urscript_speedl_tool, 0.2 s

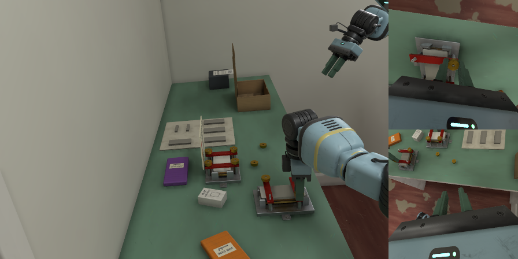R 442 438 1286, -62 76 -19, -30 0 95, 26. L 223 621 837, 0 100 0, -15 0 -99, 24. Base. Camera 1506, -5 43 90, 99 11 0

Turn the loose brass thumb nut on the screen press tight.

speedl(in_tool([0.000, 0.000, 0.000, 0.00, 0.00, 0.00]), a=5) # right
rq_move(195) # right
speedl(in_tool([-0.002, -0.001, 0.000, 0.00, 0.00, -0.01]), a=5) # left
rq_move(176) # left
set_base([0.000, 0.000, 0.00])
